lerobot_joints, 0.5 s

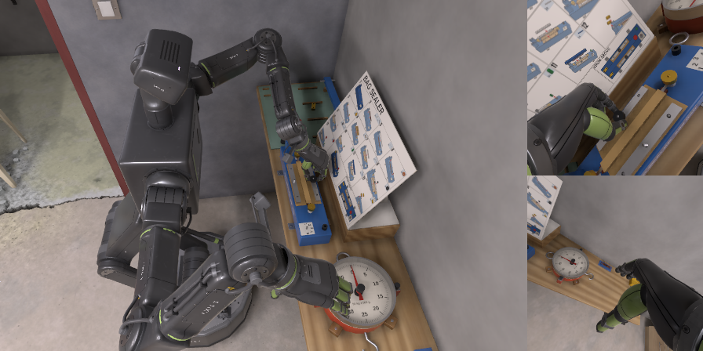R joints -10 99 63 93 97 -105 12, 342 -478 429, 0 0 -100, 100 0 0, 96, tips 15 -12 123, 21 106 124, 4 106 125, -13 107 122, -28 104 102. L joints 103 31 -116 116 51 -58 85, 469 54 79, 0 0 -100, -96 28 0, 7, tips 22 -32 124, 15 -63 125, 7 -45 63, -10 -43 56, -22 -41 51. Torso joints 425. Base. Camera 232 -730 1095, 5 62 -79, 100 -5 3
{"right_j1.pos": -9.9, "right_j2.pos": 99.1, "right_j3.pos": 63.0, "right_j4.pos": 93.3, "right_j5.pos": 97.3, "right_j6.pos": -105.2, "right_j7.pos": 11.7, "right_grip.pos": 100, "right_thumb_x.pos": 15.0, "right_thumb_y.pos": -12.0, "right_thumb_z.pos": 123.1, "right_index_x.pos": 21.1, "right_index_y.pos": 105.6, "right_index_z.pos": 124.2, "right_middle_x.pos": 4.0, "right_middle_y.pos": 106.3, "right_middle_z.pos": 125.3, "right_ring_x.pos": -12.5, "right_ring_y.pos": 106.7, "right_ring_z.pos": 121.6, "right_little_x.pos": -28.1, "right_little_y.pos": 104.4, "right_little_z.pos": 102.2, "left_j1.pos": 103.3, "left_j2.pos": 30.8, "left_j3.pos": -116.1, "left_j4.pos": 116.4, "left_j5.pos": 51.5, "left_j6.pos": -58.1, "left_j7.pos": 85.1, "left_grip.pos": 7, "left_thumb_x.pos": 21.6, "left_thumb_y.pos": -31.8, "left_thumb_z.pos": 124.0, "left_index_x.pos": 15.2, "left_index_y.pos": -62.9, "left_index_z.pos": 124.9, "left_middle_x.pos": 6.7, "left_middle_y.pos": -44.6, "left_middle_z.pos": 63.1, "left_ring_x.pos": -9.8, "left_ring_y.pos": -43.0, "left_ring_z.pos": 56.0, "left_little_x.pos": -21.6, "left_little_y.pos": -41.4, "left_little_z.pos": 51.3, "t1.pos": 425.3, "forward.pos": 0.0, "left.pos": 0.0, "turn_left.pos": 0.0}

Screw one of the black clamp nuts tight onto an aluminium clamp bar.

{"right_j1.pos": -9.9, "right_j2.pos": 99.1, "right_j3.pos": 63.0, "right_j4.pos": 93.3, "right_j5.pos": 97.3, "right_j6.pos": -105.2, "right_j7.pos": 11.6, "right_grip.pos": 100, "right_thumb_x.pos": 14.9, "right_thumb_y.pos": -12.0, "right_thumb_z.pos": 123.1, "right_index_x.pos": 21.1, "right_index_y.pos": 105.6, "right_index_z.pos": 124.2, "right_middle_x.pos": 3.9, "right_middle_y.pos": 106.3, "right_middle_z.pos": 125.3, "right_ring_x.pos": -12.6, "right_ring_y.pos": 106.7, "right_ring_z.pos": 121.6, "right_little_x.pos": -28.2, "right_little_y.pos": 104.3, "right_little_z.pos": 102.2, "left_j1.pos": 105.1, "left_j2.pos": 34.6, "left_j3.pos": -119.1, "left_j4.pos": 114.0, "left_j5.pos": 57.4, "left_j6.pos": -42.1, "left_j7.pos": 62.5, "left_grip.pos": 0, "left_thumb_x.pos": 12.8, "left_thumb_y.pos": -67.7, "left_thumb_z.pos": 106.0, "left_index_x.pos": 22.2, "left_index_y.pos": -26.4, "left_index_z.pos": 105.4, "left_middle_x.pos": 6.7, "left_middle_y.pos": -44.1, "left_middle_z.pos": 63.4, "left_ring_x.pos": -9.9, "left_ring_y.pos": -42.8, "left_ring_z.pos": 56.1, "left_little_x.pos": -21.2, "left_little_y.pos": -41.4, "left_little_z.pos": 51.4, "t1.pos": 425.6, "forward.pos": -0.2, "left.pos": 0.1, "turn_left.pos": 0.0}
